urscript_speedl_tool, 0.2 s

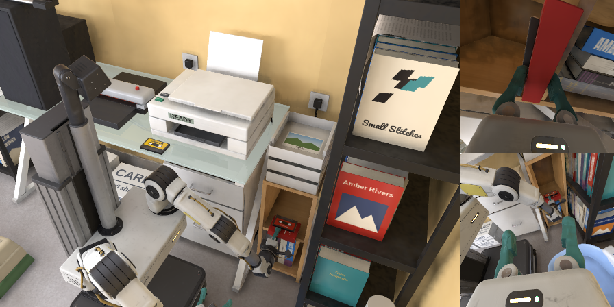R -37 1086 603, 39 20 90, 91 8 -41, 72. L 215 1343 1054, 41 -2 91, 0 100 2, 29. Camera 1694, 0 64 77, 100 -1 0

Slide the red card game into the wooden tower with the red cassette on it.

speedl(in_tool([0.000, 0.000, 0.000, 0.00, 0.00, 0.00]), a=5) # right
rq_move(0) # right
speedl(in_tool([0.000, 0.017, 0.003, 0.00, 0.00, 0.00]), a=5) # left
rq_move(255) # left
